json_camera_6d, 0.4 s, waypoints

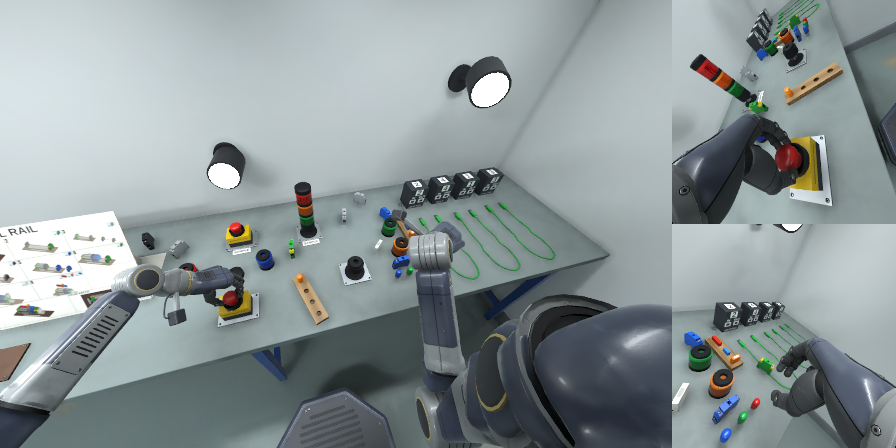R 271 56 639, 7 39 92, 78 -60 20, 28, tips 15 26 124, 24 68 125, 7 69 125, -10 40 66, -21 39 59. L -311 214 655, 0 68 73, -76 48 -45, 33, tips 15 -23 124, 24 -71 125, 6 -70 125, -10 -41 58, -21 -41 52. Base. Camera 1517, 0 -68 -73
{"right": {"position": [0.271, 0.056, 0.639], "rotation": [-0.625, -0.699, 0.348, 0.778, -0.597, 0.198], "gripper": 0.028, "thumb": [0.015, 0.026, 0.124], "index": [0.024, 0.068, 0.125], "middle": [0.007, 0.069, 0.125], "ring": [-0.010, 0.040, 0.066], "little": [-0.021, 0.039, 0.059]}, "left": {"position": [-0.311, 0.214, 0.655], "rotation": [0.655, 0.555, -0.514, -0.756, 0.476, -0.449], "gripper": 0.033, "thumb": [0.015, -0.023, 0.124], "index": [0.024, -0.071, 0.125], "middle": [0.006, -0.070, 0.125], "ring": [-0.010, -0.041, 0.058], "little": [-0.021, -0.041, 0.052]}, "base": [0.000, 0.000, 0.000]}

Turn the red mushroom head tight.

{"right": {"position": [0.271, 0.056, 0.638], "rotation": [-0.625, -0.699, 0.348, 0.778, -0.597, 0.198], "gripper": 0.027, "thumb": [0.015, 0.026, 0.124], "index": [0.023, 0.068, 0.125], "middle": [0.007, 0.068, 0.124], "ring": [-0.010, 0.040, 0.066], "little": [-0.021, 0.039, 0.060]}, "left": {"position": [-0.309, 0.214, 0.655], "rotation": [-0.155, 0.722, -0.674, -0.988, -0.113, 0.106], "gripper": 0.018, "thumb": [0.017, -0.044, 0.118], "index": [0.023, -0.060, 0.123], "middle": [0.005, -0.059, 0.122], "ring": [-0.010, -0.044, 0.055], "little": [-0.021, -0.041, 0.052]}, "base": [0.000, 0.000, 0.000]}
